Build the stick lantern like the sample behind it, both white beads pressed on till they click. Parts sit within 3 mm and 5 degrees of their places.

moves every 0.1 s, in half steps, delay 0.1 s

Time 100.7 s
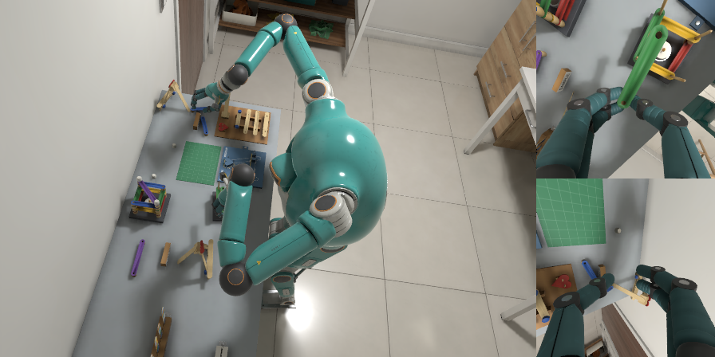C554 R478806539446584508416446498030t500476646i512523647m488522646e550747598 L513818440490599503589508545004t500511644i512491646m488491646e511774367

L582496550495498489500e460454575
L560512536e474472557
L534520520e487488531
L513524508
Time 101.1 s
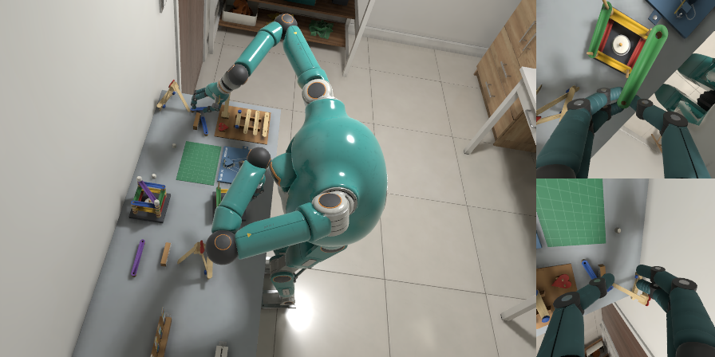C554 R478806540446584507416446498030t500476646i512523647m488522646e550747598 L528818449496600499589504546004t500511644i512491646m488491646e505767379

hold
hold
L500500500
hold
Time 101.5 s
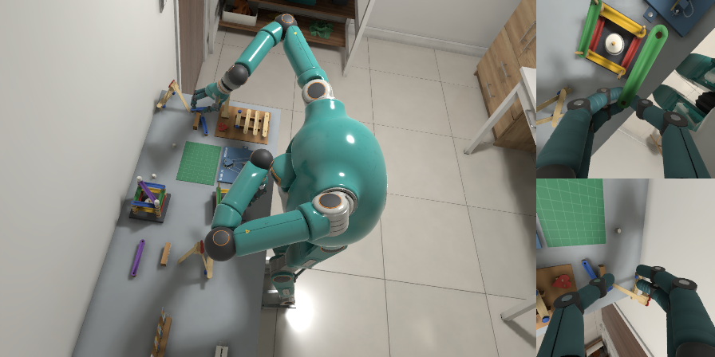C554 R478806539446584507416446498030t500476646i512523647m488522646e550747598 L529821449497600499589503546004t500511644i512491646m488491646e505768380

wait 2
L498500501
L495502503
L492504506500502500500t500477487i500520490m500519490
L492506506
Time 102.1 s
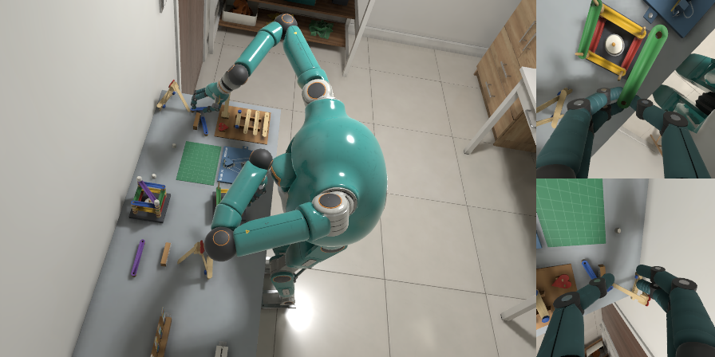C554 R478806539446584507416446498030t500476646i512523647m488522646e550747598 L528821450497600499589503545004t500511644i512491646m488491646e505768380

L492504506498502501500
L492504506
L492504506500502500500
L492504503499504498500
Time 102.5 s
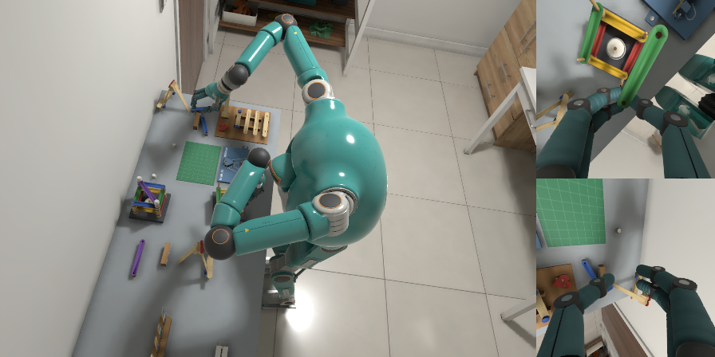C554 R478806540446584507416446498030t500476646i512523647m488522646e550747598 L527822451497600499590504544003t500511644i512491646m488491646e504769381

L492504503
L493504505500502500500
L493504507
L492504506500502500500
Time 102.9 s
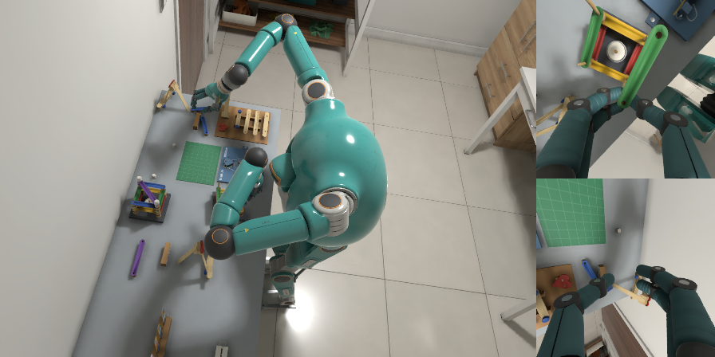C554 R478806539446584507416446498030t500476646i512523647m488522646e550747598 L525823452497600498591503542003t500511644i512491646m488491646e504769381

L493504505
L497504502500502500500
L498506501
L500510500
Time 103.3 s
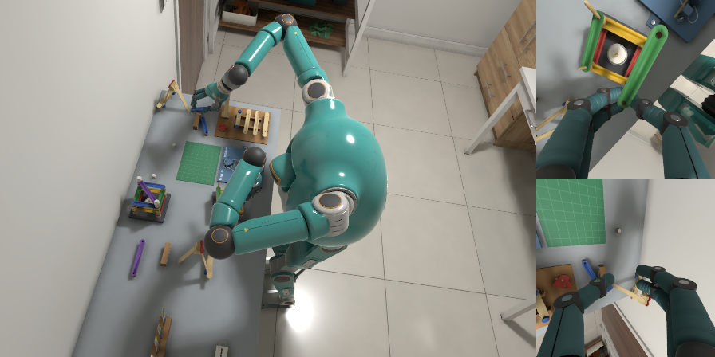C554 R478806539446584507416446498030t500476646i512523647m488522646e550747598 L524824453497600498591503541003t500511644i512491646m488491646e504770382

L500510500
L500510500
L500510500
L500512500
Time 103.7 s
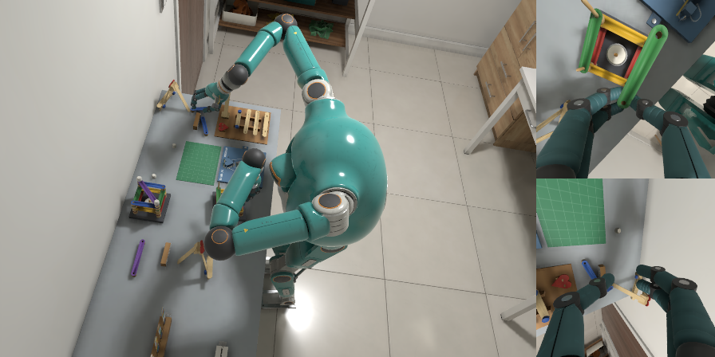C554 R478806539446584507416446498030t500476646i512523647m488522646e550747598 L524827453497600498591503541003t500511644i512491646m488491646e504771382

L500512500
L500512500
L500510500
L500510500
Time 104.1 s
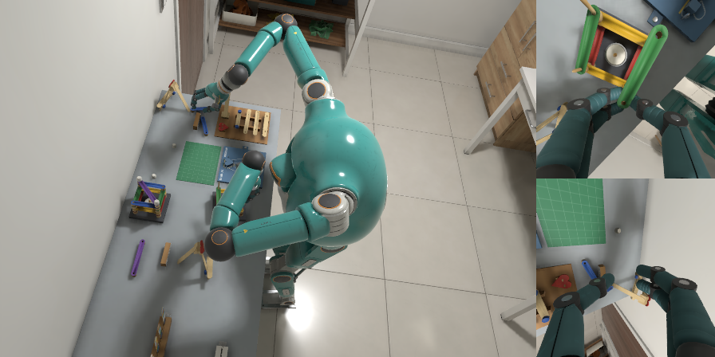C554 R478806539446584507416446498030t500476646i512523647m488522646e550747598 L524829453497600498591503541003t500511644i512491646m488491646e505773382

L500510500
L500510500
L500512500
L500512500
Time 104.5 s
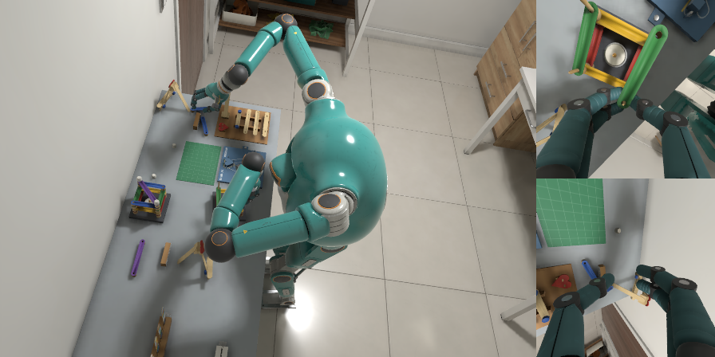C554 R478806539446584507416446498030t500476646i512523647m488522646e550747598 L524831453497600498591503541003t500511644i512491646m488491646e505775381

L500508500
hold
hold
L500500500
L500504500
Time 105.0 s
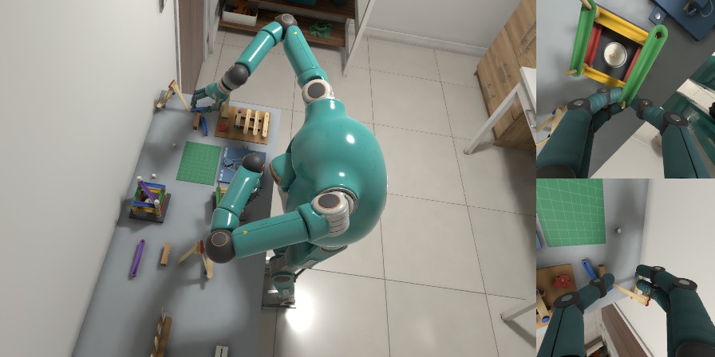C554 R478806539446584507416446498030t500476646i512523647m488522646e550747598 L524832453497600498591503541003t500511644i512491646m488491646e505775381

L500512500
L500522500
L499530498
L499530498
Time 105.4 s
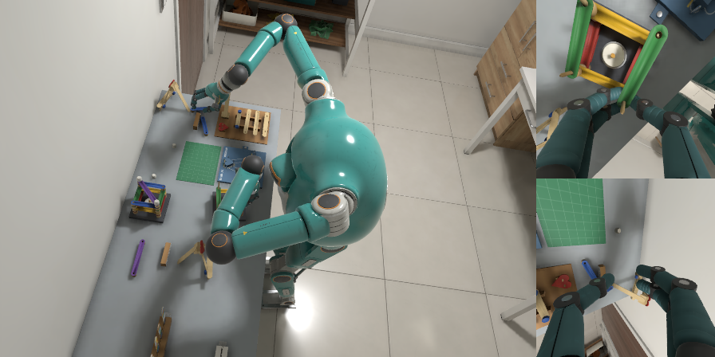C554 R478806539446584507416446498030t500476646i512523647m488522646e550747598 L524837453497600498591503541003t500511644i512491646m488491646e506778381

L500524500
L500516500
L500510500
L500506500
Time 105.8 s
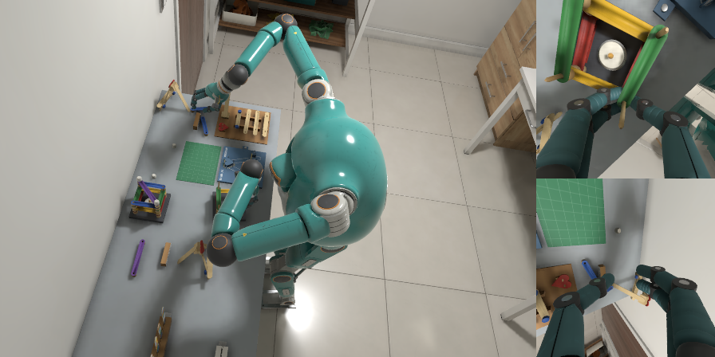C554 R478806539446584507416446498030t500476646i512523647m488522646e550747598 L524841453497600498591503541003t500511644i512491646m488491646e506780381

L500502500
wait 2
L500500500t500488495i500511496m500510496
Lt500499500i500501500m500501500
L500498500t500501500i500499500m500499500
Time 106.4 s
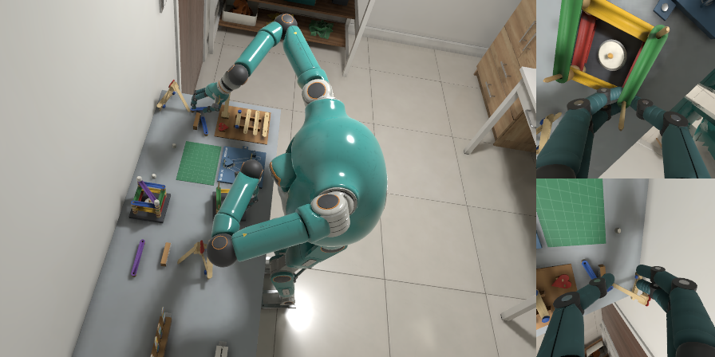C554 R478806539446584507416446498030t500476646i512523647m488522646e550747598 L524841453497600498591503541005t500513645i512490646m488491646e506780381

L500498500t500502500i500497500m500497500
L500498500t500503499i500497499m500497499
R501502502500498500500 L500494500t500508500i500491500m500490500
R503514505502494496500 L500482500t500510500i500489500m500488500
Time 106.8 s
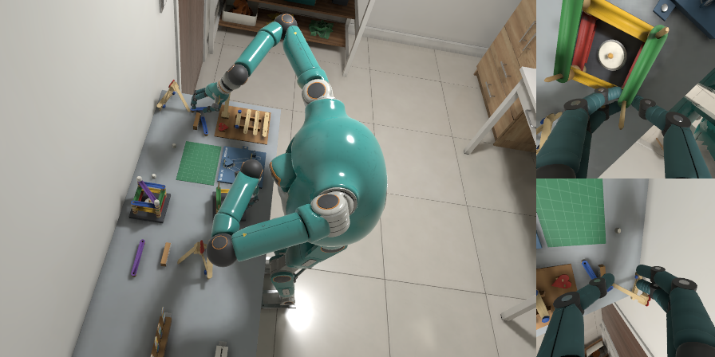C554 R478806540446584507416446497030t500476646i512523647m488522646e550747598 L524840453497600498591503541015t500517645i512486646m488486646e506780381

R507534510506490491500 L500466500t500506501m500491501
R510560518512474475500 L500438500
R512580524513458456500 L497414495t500501500
R512588524510448444500 L482416474501492502500
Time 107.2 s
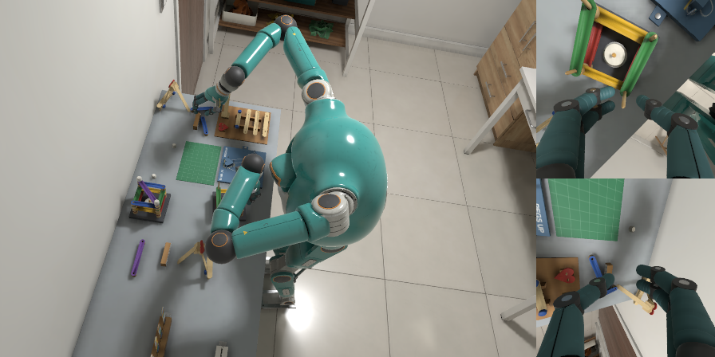C554 R480818543461592505410463477030t500476646i512523647m488522646e549749598 L524827452497600499591503541029t500524645i512477646m488477647e505772381

R510588522508446441500 L464432449501482502500
R510586518503448449500 L445452421505466504500
R508582514500456461500 L431466404509452509500
R507562510500472478500 L429474396513440518500
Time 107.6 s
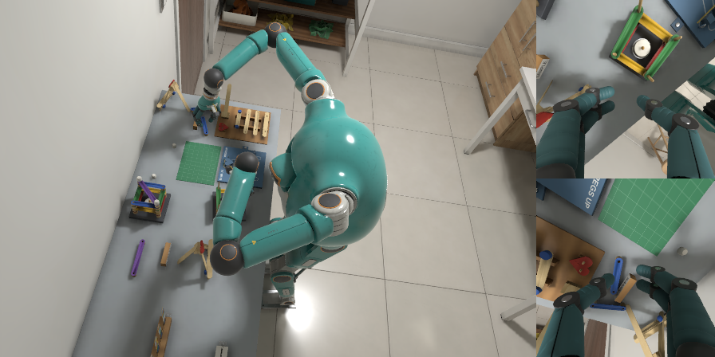C554 R483837547497600500417497444030t500476646i512523647m488522646e540758594 L513816437493600501579505562030t500524645i512477646m488477647e513763361

R502538503500486493500 L429476396514436527500
R501518502502494499500 L429478396513432540500
L429478396511432551500
L431478397511436551500
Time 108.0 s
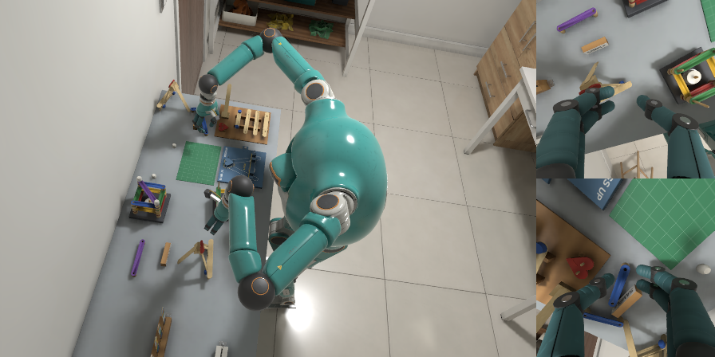C554 R484842547500600500421500439030t500476646i512523647m488522646e538761593 L497811414465594501537513592030t500524645i512477646m488477647e533758341

L430478400513442542500e580474451
L436480408512454528500
L443482418513466515500
R500502500 L457488442509478506500
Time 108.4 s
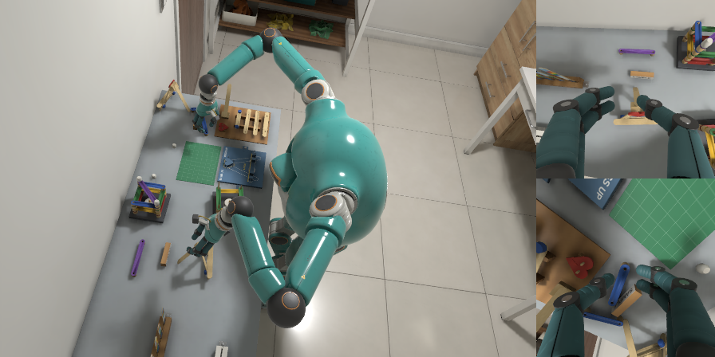C554 R484842547500600500421500439030t500476646i512523647m488522646e538760593 L482807394446584493499508600030t500524645i512477646m488477647e549753332

L473492465507490503500
L487496485503496500500
hold
hold
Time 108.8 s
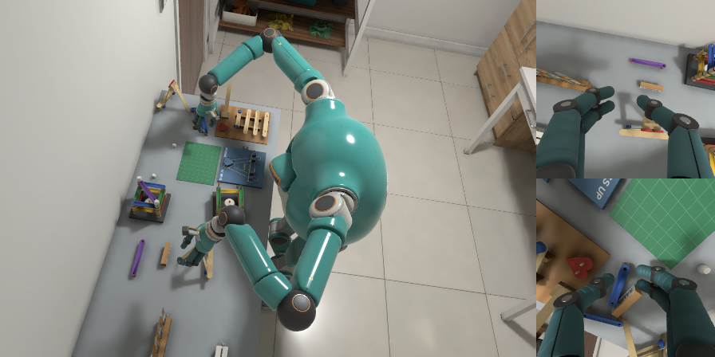C554 R484842547500600500421500439030t500476646i512523647m488522646e538760593 L478806389446584492493505600030t500524645i512477646m488477647e551752331

hold
hold
R501504502t500503500i500497500m500498500
R501510502t500507498i500495499m500496499
R501520504t500502500i500498500m500498500e500502500
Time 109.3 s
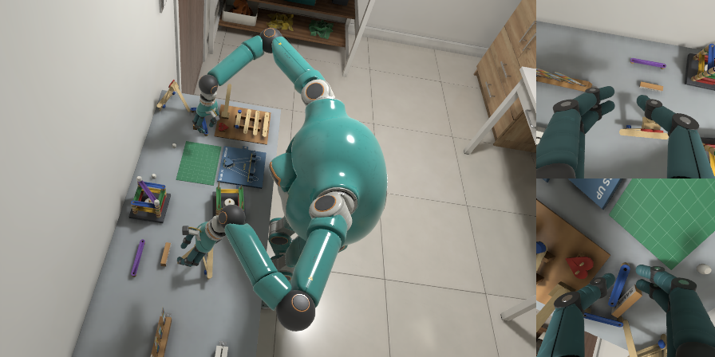C554 R484843548500600500421500439025t500479645i512520646m488521646e538761593 L478806389446584492494505600030t500524645i512477646m488477647e551752331

R502528506t500507498i500495499m500495499e500504500
R502532506t500499501i500501501m500500501
R502532503
R501528502
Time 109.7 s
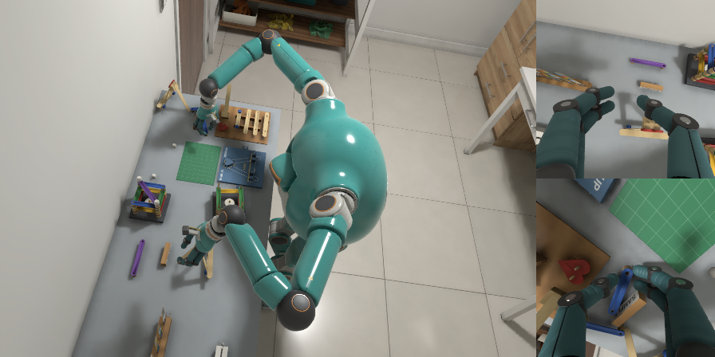C554 R484850549500600500421500439022t500481645i512519647m488519647e538763593 L479806389446584492494505600030t500524645i512477646m488477647e551752331

R500522500t500498500i500501500
R500516500
R500510500
R500506500
